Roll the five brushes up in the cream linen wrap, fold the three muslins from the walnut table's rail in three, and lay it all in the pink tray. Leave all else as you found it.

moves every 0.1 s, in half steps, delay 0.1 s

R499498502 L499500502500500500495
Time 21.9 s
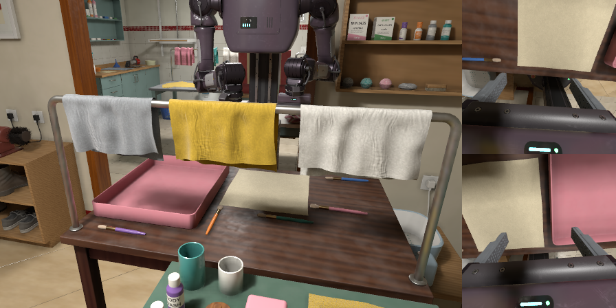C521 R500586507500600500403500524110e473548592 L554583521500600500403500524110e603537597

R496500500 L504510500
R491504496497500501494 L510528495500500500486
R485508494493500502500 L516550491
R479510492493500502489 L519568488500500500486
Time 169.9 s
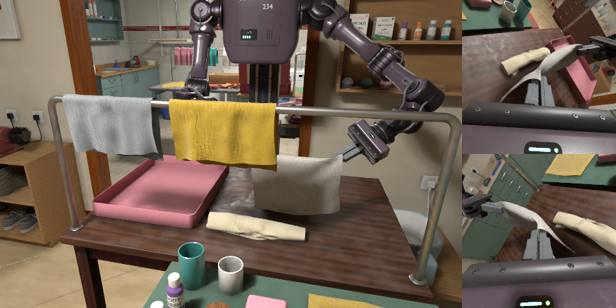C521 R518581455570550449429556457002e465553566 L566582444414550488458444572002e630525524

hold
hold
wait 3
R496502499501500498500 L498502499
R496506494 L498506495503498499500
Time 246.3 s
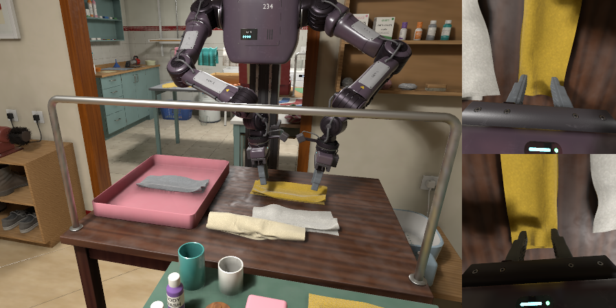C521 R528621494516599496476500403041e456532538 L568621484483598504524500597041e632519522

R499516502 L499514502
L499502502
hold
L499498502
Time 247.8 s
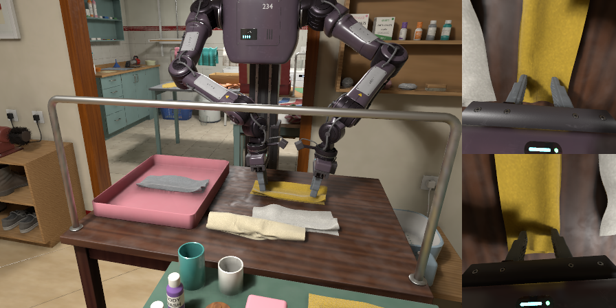C521 R527627495517599495476500403041e457533539 L567626484483598504524500597041e630522522

R501506503 L497506503500500500497
R501500503500500500497 L499502504500500500496
R499498504500500500509 L499500504500500500509
R499500502
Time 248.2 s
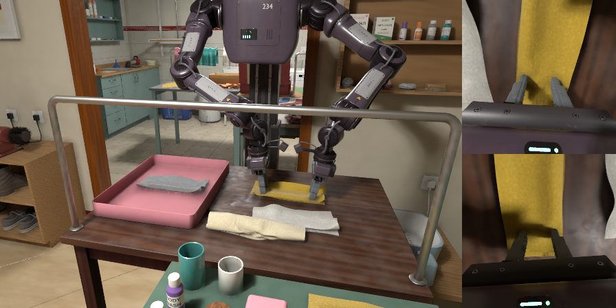C521 R528629495516599496476500403041e458534539 L566629484483598504524500597041e629523521

R499502502500500500505 L499502502500500500505
R499502502500500500507
L499500502498500499507
R499502504
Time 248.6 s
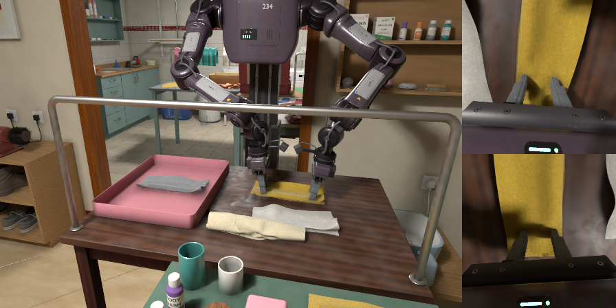C521 R528629495516599496476500403040e459534539 L566629484483598505524500597040e629523521

R499504502 L499502504
hold
R497502503500500500495 L499502502500502500495
hold
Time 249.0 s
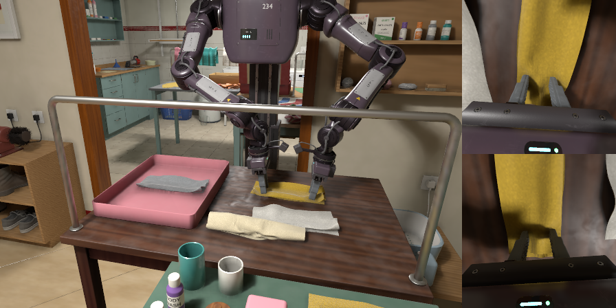C521 R528629495516599496476500403035e459534539 L566629484483598504524500597035e629523521

R497504503500500500495 L499502502500500500496
hold
R497504503500500500495 L499502502500500500495
L499500502
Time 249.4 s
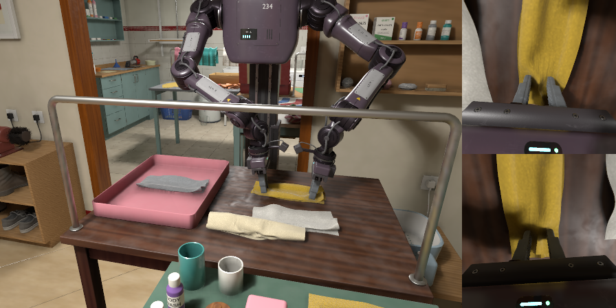C521 R528629495516599495476499403026e459534539 L566629484483598504525500597027e629523521

R497504503500500500495 L499500502500500500495
L499502502
R498504506500500500495 L499502504500500500495
hold
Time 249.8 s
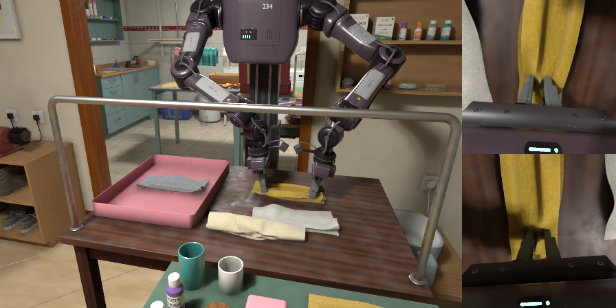C521 R528629495516599495476499403018e459534539 L566629484483598504525500597018e629523521

R496504505502500501496 L499502504501500498496
hold
R497506503501500498497 L500502504500500500497
hold
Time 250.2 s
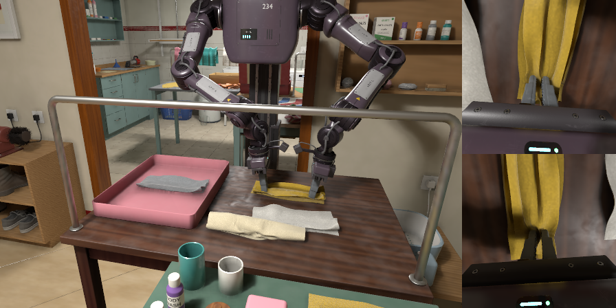C521 R528629495516599495476499403009e459534539 L566629484483598504525500597009e629523521

R496504505500502500497 L499502502500500500497
hold
hold
R497504503502500501505 L499504502
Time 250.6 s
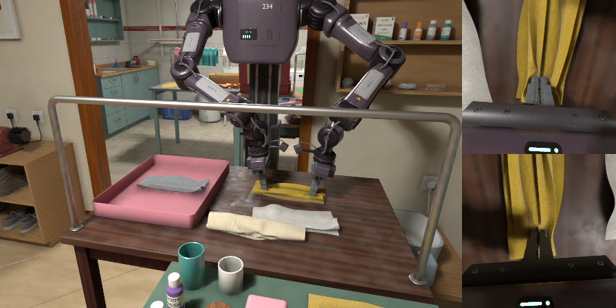C521 R528629495517598495475499403002e459534539 L566629484483598504525500597002e629523521

hold
L499502502500500500505
hold
hold
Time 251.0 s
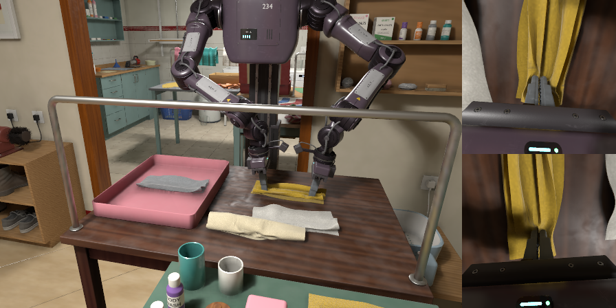C521 R528629495517598496475500403003e459534539 L566629484482598504525500597002e629523521

hold
hold
hold
hold
R496488505 L500486504499500497500
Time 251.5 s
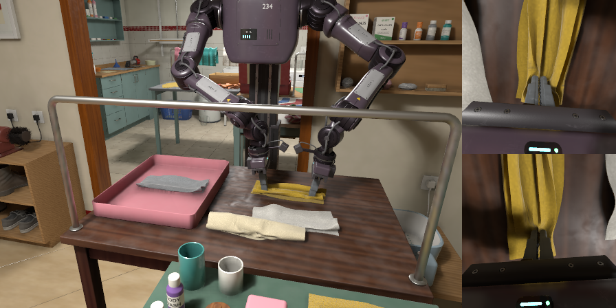C521 R528629495517598496475500403003e459534539 L566629484482598505525500597002e629523521

R497470507499500502500 L501468509
R499448508497500501500 L501448513496500499500
R499434515495498502500 L503432520494500500500
R500424517490500503500 L504422523490500503500
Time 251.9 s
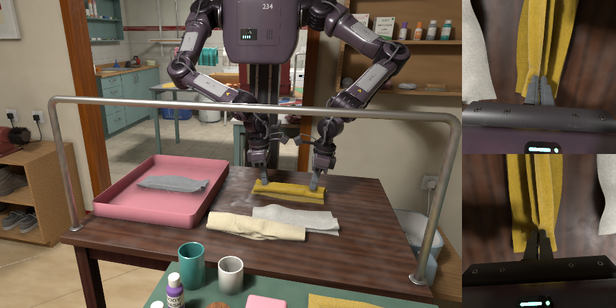C521 R528621496516598494476499403003e456533539 L567621486483599503525502597002e632520522

R501418520488500504500 L502420522490500505500
R499418519486500503500 L501418520488500504500
R496420516484500503500e478480492 L497418518485500505500
R493418512482498502500e474462479 L491418514485500507500
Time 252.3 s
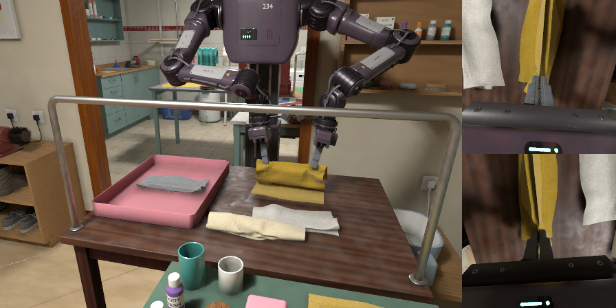C521 R529603500514598484476488404003e450530539 L567603490480598493524511596002e642511527

R488418510483498500500e471444470 L488418510484502509500
R482420508484498498500e469434469 L480418507484502509500
R476424508485498499500e465430474 L474424507486502508500
R465432508487500499500e462426481 L466432506489502507500
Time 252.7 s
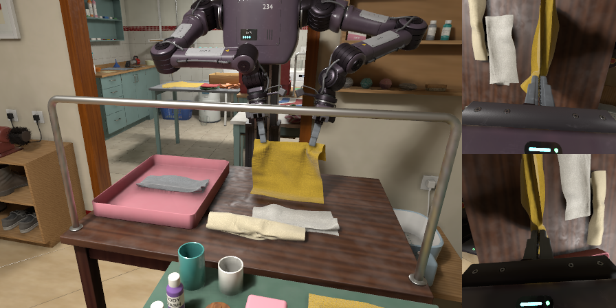C521 R526585501515595471477475406003e443519533 L564585492474595482524525594002e648500532

R455442506489500500500e454424491 L454440508491500507500
R443454509492500499500e445424505 L441452510492500505500
R432462511494500500500e437426519 L430462510
R423468511e429450540 L423470511497500501500
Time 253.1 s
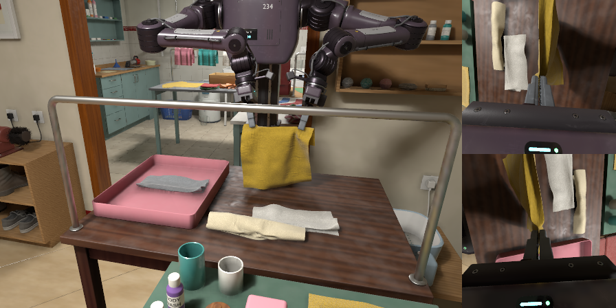C521 R515573503515592464477468408003e433503532 L553573493470592476523532592002e647500530

R419472512497500501500e428470556 L419474512497500501500
R420478515 L418478514e419532425
R419482516 L417482516498500499500e413508418
R421486517498500499500 L418486518496500499500e408492420
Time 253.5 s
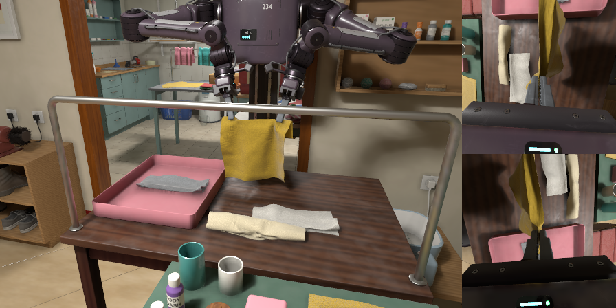C521 R497568505515592463477466409003e417494543 L535567496469592475523533592002e632510515

R420490519e441496600 L419490521e407484430
R419496521 L419494523e404472436
R419498523 L419498523e404460442
R419498523 L421500523e403448451
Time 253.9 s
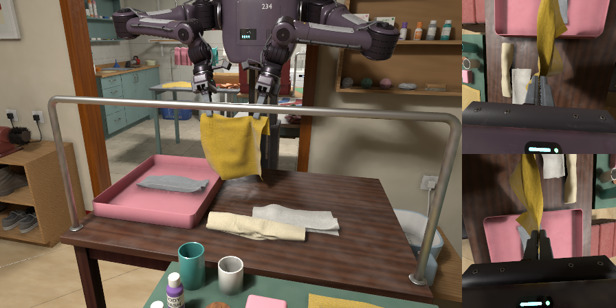C521 R479566509515591462477466409003e404492565 L517566500469591473523534591002e611507499

R421500522 L421500523502500501500e401442462
R421502522502500501500 L421500523e402438471
R421502522504500500500 L421502523504500500500e401442484
R421504522507500498500 L423504522507500498500e406446494
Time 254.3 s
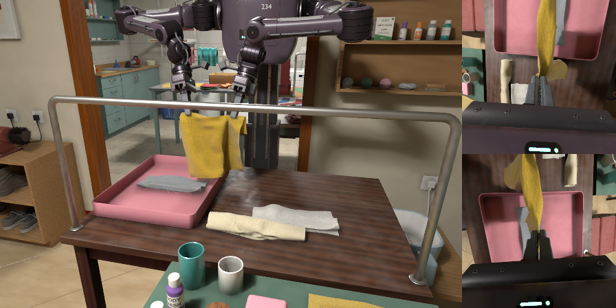C521 R461566514515592463477467408003e398488589 L498566504470592474523533591002e587494490

R421506522509500499500 L424506520509500499500e414470506
R421506522509500499500 L422506520509502499500e423496511
R424506520510500497500 L426506521511502498500e427510517
R435506518509500499500 L435506520509500499500e438512517
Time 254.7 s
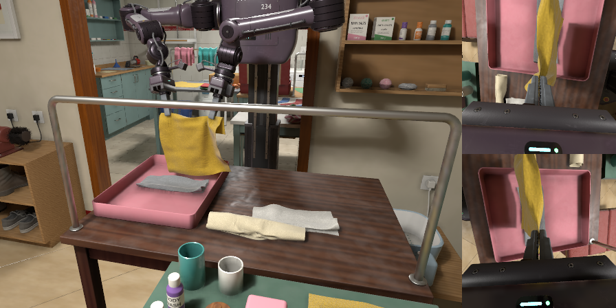C521 R442568518517593469477473407003e399484604 L480568509471594481524526593002e567487491

R448504514509500499500 L449506517506500500500e451510516
R462502511 L463502512504500500500
R478500509 L478500509504500500500
R492500505502500501500 L490498505
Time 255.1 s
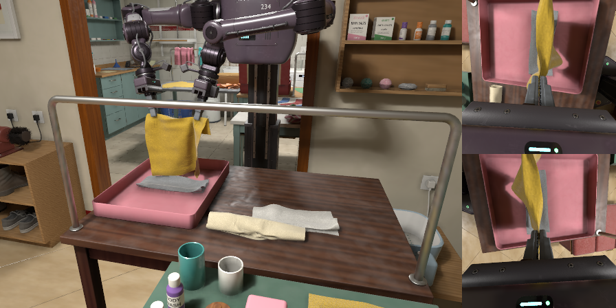C521 R431569521518595474477478405003e400483608 L469570512473595486524521595002e556489494

R499498502
L504498501
hold
hold
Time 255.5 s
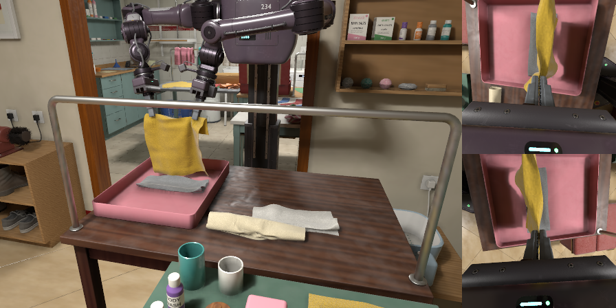C521 R430569521518595474477479405003e400483608 L468569512472595486524521595002e555489495

hold
R503498503 L506500502
R506500502
hold
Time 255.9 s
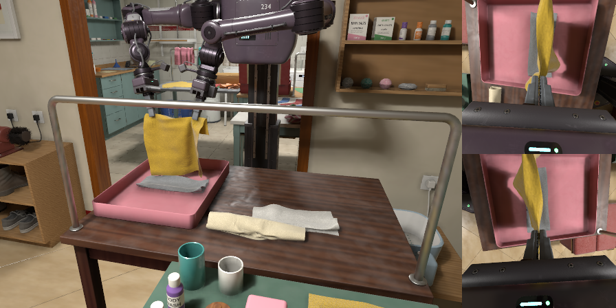C521 R430569521518595474477479405003e400483609 L468570512473595486524521595002e555489495

hold
R504498501
hold
hold
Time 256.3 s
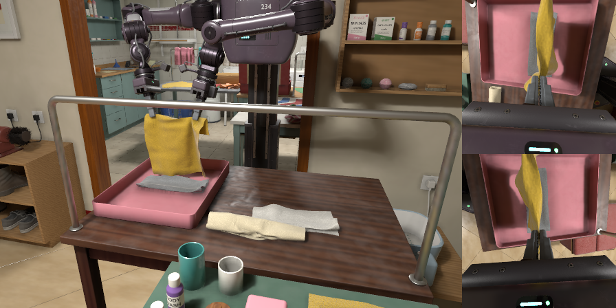C521 R431569521518595474477479405003e400483608 L468570512473595486524521595002e555489495

hold
hold
hold
hold
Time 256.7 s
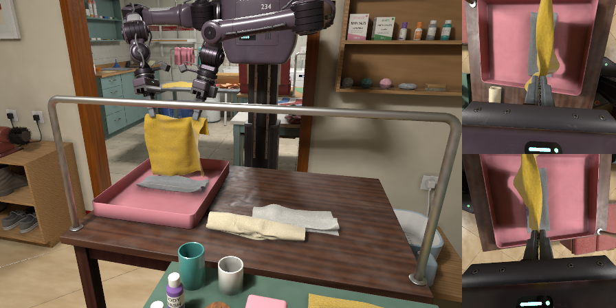C521 R431569521518595474477479405003e400483608 L468570512473595486524521595002e555489495

hold
hold
hold
hold
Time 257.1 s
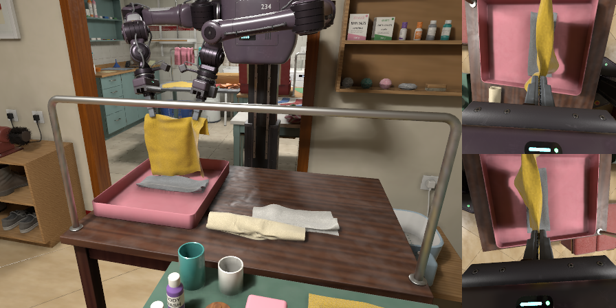C521 R431569521518595474477479405003e400483608 L468570512473595486524521595002e555489495

hold
hold
hold
hold
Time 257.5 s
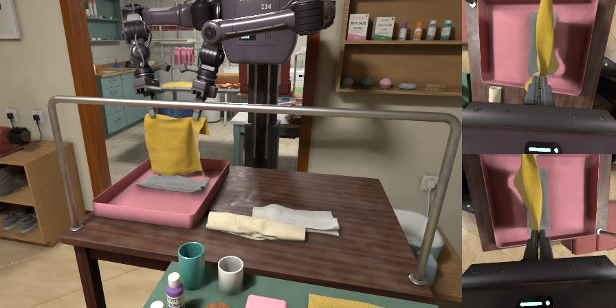C521 R431569521518595474477479405003e400483608 L468570512473595486524521595002e555489495

hold
hold
hold
hold
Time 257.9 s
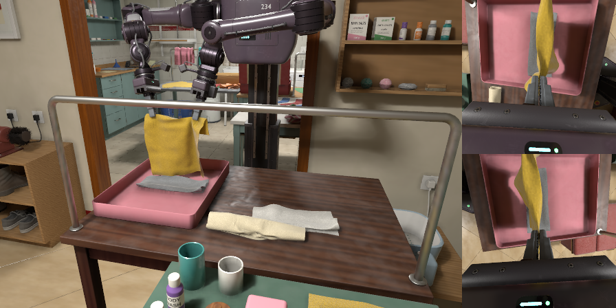C521 R431569521518595474477479405003e400483608 L468570512473595486524521595002e555489495

R501496503506500502500 L506496502503498493500
R501494503511502506500 L506492502506498485500e465476514
R502492501512502507500e496502477 L504490500505498481500e457460518
R499492502512502507500e494504481 L506490500505496481500e456458520
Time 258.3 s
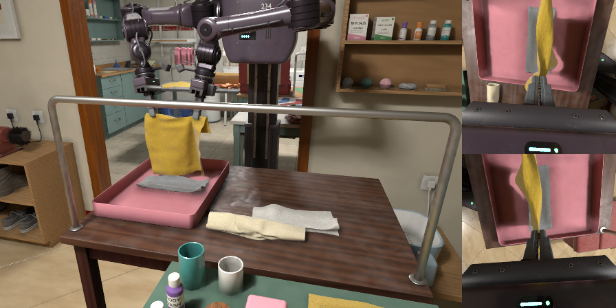C521 R430568521516597479476483404003e399483605 L469569512480597489525516596002e552487496

R499494502514502508500 L507490503505496481500e457462524
R502494501514500508500 L506490502504498482500e461468524
R502494501 Le477480515
L504498501501500496500
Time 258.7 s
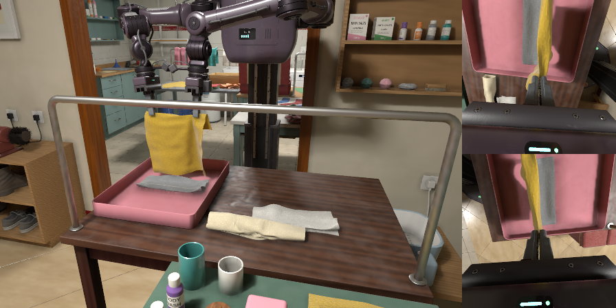C521 R430568521511599488476491403003e398484598 L469567512493599492524509597002e543478501

hold
R503498503 L506498502
hold
hold
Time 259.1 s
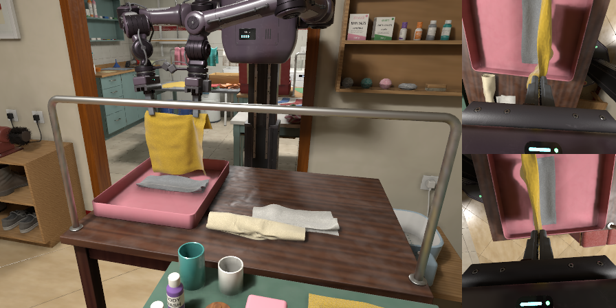C521 R430567521511599488476491403003e398484597 L469567512494600492524509597002e542477501

L504498501
hold
hold
hold
hold
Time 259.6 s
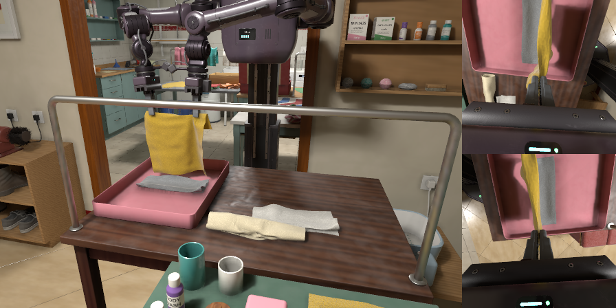C521 R430567521511599488476491403003e398484597 L469567512494600493524509597002e542477501

hold
hold
hold
hold
hold
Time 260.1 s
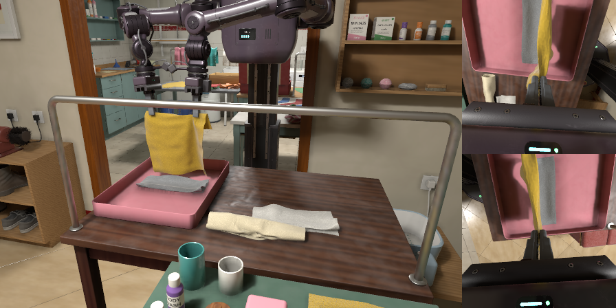C521 R430567521511599488476491403003e398484597 L469567512494600492524509597002e542477501

hold
R522558579516500497500 L522558577516500502500
R538618647531500492500 L539618645533500504500e508582495
R535642633531502490500 L534644635537500505500e510600502
R520638582528502489500 L521638585532498506500e514600508
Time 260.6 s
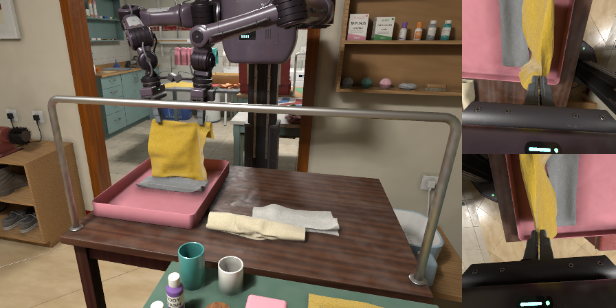C521 R434581537514599500476503403003e399485601 L473580527493600504524497597002e543486500

R509588538517500494500 L512590537520498503500e512566507
R503528508 L506532507e506520502
L506504502502500501500
L504498506
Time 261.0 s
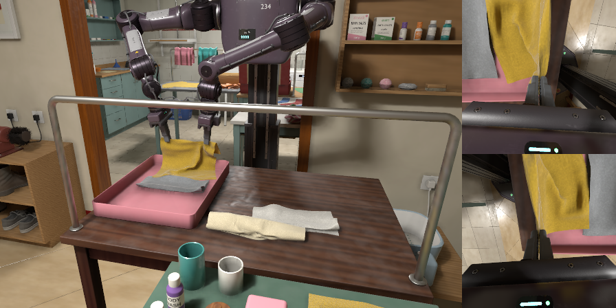C521 R436600547519597513476517404003e399491595 L476600538491598520524483596002e546500501

R502496505500500500500
hold
hold
hold
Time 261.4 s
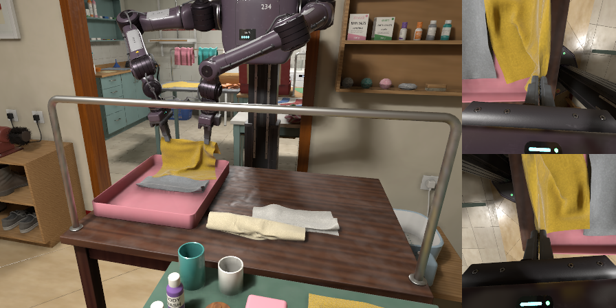C521 R437600548519597513476517404003e399491595 L476600538490598520524483596002e546500501

hold
hold
hold
hold
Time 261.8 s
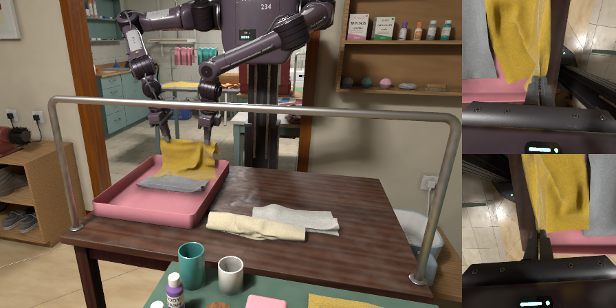C521 R437600548519597513476517404003e399491595 L476600538490598520524483596002e546500501

hold
hold
R504498506502502501500 L503498503500502500500
R508498514502506501500 L505498504502506501500
R509498521500508500500 L504500506502508501500
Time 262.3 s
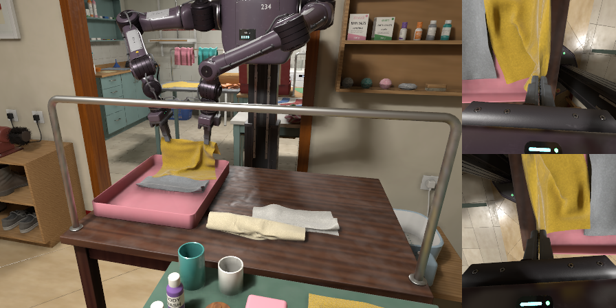C521 R437600548519597513475518405003e399491595 L476600538491598520525483595002e545500501

R512498524500510500500 L504500506503510499500
R514500526503512499500 L503498508503512499500
R513500528503512499500 L504498506500512500500
R513500528503512499500 L504500506502512501500
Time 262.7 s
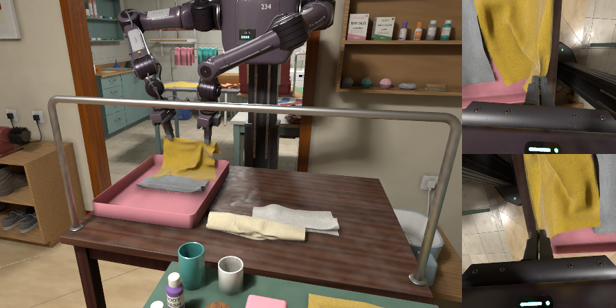C521 R439600554521597513467519407003e399490599 L476600539493597522533481593002e544500502

R515500529503512499500 L504500506503512499500
R514500526503510499500 L505498504503510499500
R511498521500508500500 L502498505502510501500
R508498514500506500500 L503500503500508500500
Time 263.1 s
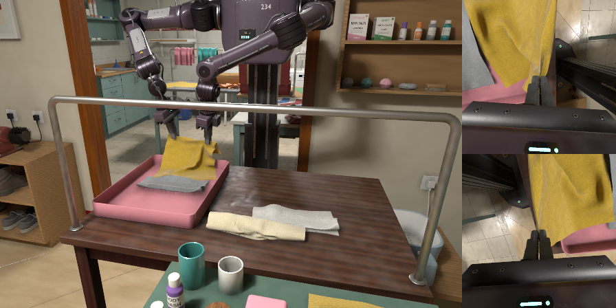C521 R442600559523597512460521411003e399488603 L477600540495597525540479589002e543499502

R505498510500504500500 L503498503
hold
hold
R504500501
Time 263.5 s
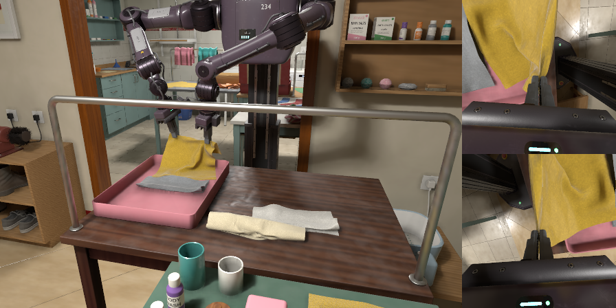C521 R442600561523597511458521412003e400487605 L476600541496597525542479588002e542499503

hold
hold
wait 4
R501496503 L504498506
R502496505503498499500 L507496511503498499500
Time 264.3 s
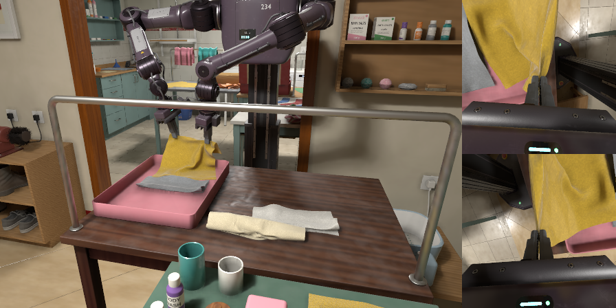C521 R442600561523597512458521412003e399487605 L477600541496597525542479588002e542499503

R504496506503494499500 L510494514503496499500
R504494506503494499500 L511492517501494498500
R505492508503494499500 L511490521501492498500
R505494508503492499500 L512490524503492499500
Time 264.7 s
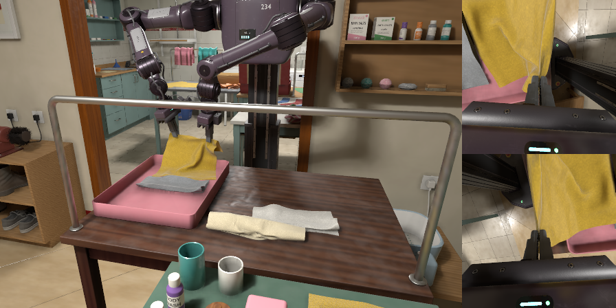C521 R442599562524596514461523411003e399487604 L478599544496597526539478589002e543499502

R505494508504492500500 L512490524503494497500
R505492508504492500500 L511490521503492497500
R503494508502492501500 L510492519503494499500
R503496508502494501500 L510494514503496499500
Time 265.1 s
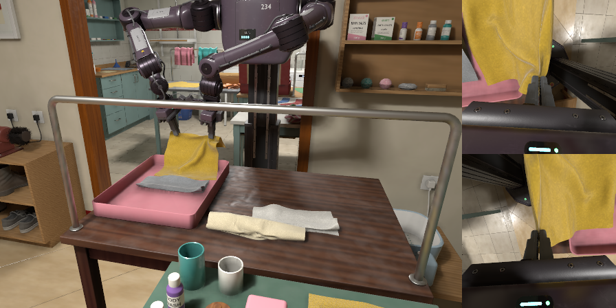C521 R443598564523596518467525409003e399488603 L480597548496596528533475591002e545500502

R504496506 L508494512503496499500
R503496503500498500500 L507496509
L504498506500498500500
hold
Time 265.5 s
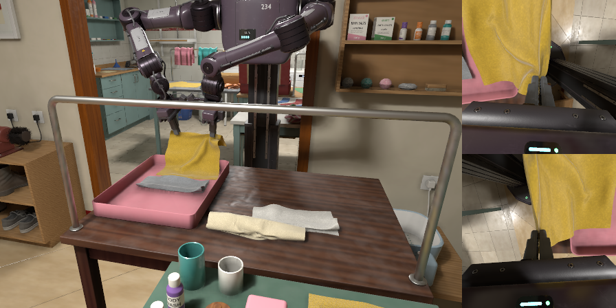C521 R443598564523595519470526408003e399488603 L481596551496596529531474591002e546501501

hold
hold
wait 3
R502500494500498500500 L502500494500498500500
R499500485 L503504486499496502500
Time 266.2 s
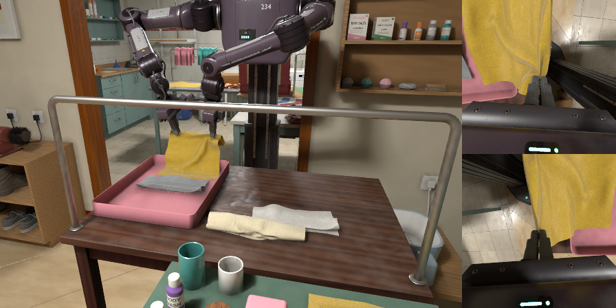C521 R443598564523595519470526408003e399488603 L481596550496596529530474592002e546501501

R498500476501496498500 L501506479500494504500
R499500468501494498500 L502508473500492504500e514498492
R497502463500494500500 L499510470503492503500
R494504464500494500500 L497512469503492503500
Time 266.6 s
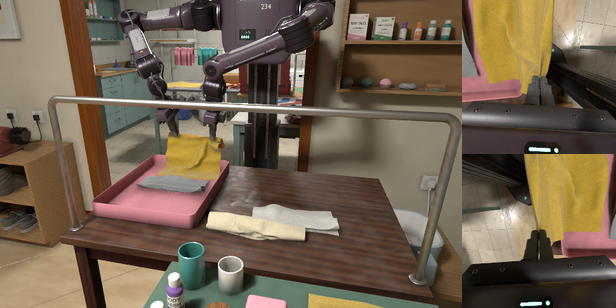C521 R443598558523595520473526407003e399490599 L481598545492595529526474593002e549501500

R496506464500494500500 L497512469503494503500
R496508464503496499500 L498514471504496501500
R496510466503496499500 L498516471
R496514466503498499500 L495518473502498501500
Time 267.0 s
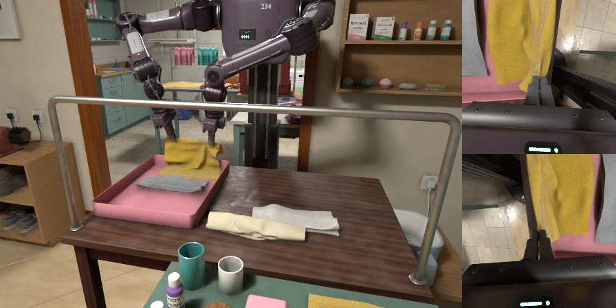C521 R441600549523595522477528407003e399493590 L479601538490594531523472593002e551503499

R495518468 L495520474504498500500
R494520470504500500500e507512453 L497520475
R495522473504498500500 L497520475504500500500
R495522473504498500500 L496522477
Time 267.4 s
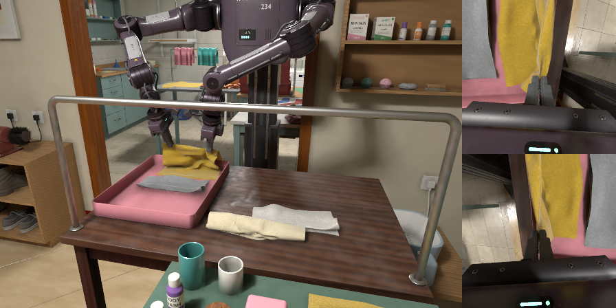C521 R439605542524594525478531407003e400496582 L478606532490594534522469593002e551505500

R496526477504500500500 L496524477503500499500
R494528476 L496524477
R494528476502500501500 L497526480502500501500
R496528477 L496526481
